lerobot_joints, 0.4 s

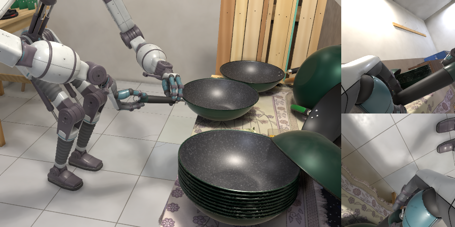R joints 82 70 -96 123 -132 18 34, 553 -163 671, 70 69 -19, -38 14 -92, 26, tips 21 28 153, 30 74 155, 5 75 155. L joints 40 30 -43 100 -46 5 88, 656 -55 652, 42 -67 -61, -58 32 -75, 23, tips 21 -37 153, 29 -80 155, 6 -81 154. Torso joints 372. Base. Camera 1251 -1411 1347, -36 81 -46, 91 42 2
{"right_j1.pos": 81.7, "right_j2.pos": 69.9, "right_j3.pos": -96.1, "right_j4.pos": 123.4, "right_j5.pos": -132.1, "right_j6.pos": 18.0, "right_j7.pos": 34.4, "right_grip.pos": 22, "right_thumb_x.pos": 21.3, "right_thumb_y.pos": 27.8, "right_thumb_z.pos": 153.3, "right_index_x.pos": 29.8, "right_index_y.pos": 73.7, "right_index_z.pos": 154.6, "right_middle_x.pos": 5.3, "right_middle_y.pos": 75.2, "right_middle_z.pos": 155.0, "left_j1.pos": 40.3, "left_j2.pos": 29.6, "left_j3.pos": -42.6, "left_j4.pos": 100.3, "left_j5.pos": -46.1, "left_j6.pos": 5.3, "left_j7.pos": 88.1, "left_grip.pos": 19, "left_thumb_x.pos": 21.5, "left_thumb_y.pos": -37.1, "left_thumb_z.pos": 153.0, "left_index_x.pos": 29.0, "left_index_y.pos": -79.9, "left_index_z.pos": 154.7, "left_middle_x.pos": 5.7, "left_middle_y.pos": -80.7, "left_middle_z.pos": 154.1, "t1.pos": 372.1, "forward.pos": 0.0, "left.pos": 0.0, "turn_left.pos": 0.0}

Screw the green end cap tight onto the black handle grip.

{"right_j1.pos": 91.6, "right_j2.pos": 69.5, "right_j3.pos": -106.9, "right_j4.pos": 121.1, "right_j5.pos": -106.0, "right_j6.pos": 11.4, "right_j7.pos": 18.5, "right_grip.pos": 10, "right_thumb_x.pos": 22.2, "right_thumb_y.pos": 36.6, "right_thumb_z.pos": 151.7, "right_index_x.pos": 29.6, "right_index_y.pos": 69.3, "right_index_z.pos": 153.2, "right_middle_x.pos": 5.5, "right_middle_y.pos": 71.7, "right_middle_z.pos": 153.9, "left_j1.pos": 40.3, "left_j2.pos": 29.6, "left_j3.pos": -42.6, "left_j4.pos": 100.2, "left_j5.pos": -46.1, "left_j6.pos": 5.3, "left_j7.pos": 88.1, "left_grip.pos": 7, "left_thumb_x.pos": 24.7, "left_thumb_y.pos": -56.9, "left_thumb_z.pos": 147.1, "left_index_x.pos": 28.9, "left_index_y.pos": -64.9, "left_index_z.pos": 150.7, "left_middle_x.pos": 5.8, "left_middle_y.pos": -76.4, "left_middle_z.pos": 152.8, "t1.pos": 372.1, "forward.pos": 0.0, "left.pos": -0.1, "turn_left.pos": 0.0}
